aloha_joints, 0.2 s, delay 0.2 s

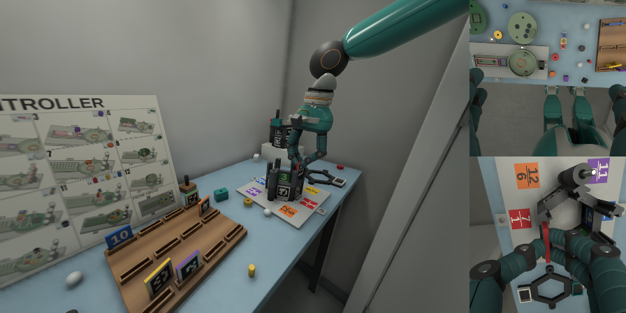R joints 78 108 -90 118 94 -58 27, 348 -461 124, 9 0 -100, 100 -2 9, 0, tips 0 -9 144, 12 7 146, -12 7 146. L joints 121 64 -89 107 -64 86 -24, 415 143 322, 0 0 -100, 0 -100 0, 126, tips 0 75 145, 12 -74 147, -12 -74 147. Torso joints 477. Base. Head -42 21. Camera 177 -62 289, 69 -63 -36, -67 -74 0
[2.111, 1.120, -1.553, 1.871, -1.111, 1.502, -0.425, 1.00, 0.000, 0.075, 0.145, 0.012, -0.074, 0.147, -0.012, -0.074, 0.147, 1.360, 1.886, -1.568, 2.054, 1.638, -1.015, 0.473, 0.00, 0.000, -0.009, 0.144, 0.012, 0.007, 0.146, -0.012, 0.007, 0.146, 0.477, 0.000, 0.000, 0.000, -0.734, 0.366]

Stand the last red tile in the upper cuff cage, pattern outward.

[2.111, 1.120, -1.553, 1.871, -1.111, 1.502, -0.425, 1.00, 0.000, 0.075, 0.145, 0.012, -0.074, 0.147, -0.012, -0.074, 0.147, 1.343, 1.873, -1.576, 2.049, 1.623, -0.993, 0.481, 0.00, 0.000, 0.020, 0.126, 0.012, -0.018, 0.132, -0.012, -0.017, 0.132, 0.477, 0.000, 0.000, 0.000, -0.733, 0.366]
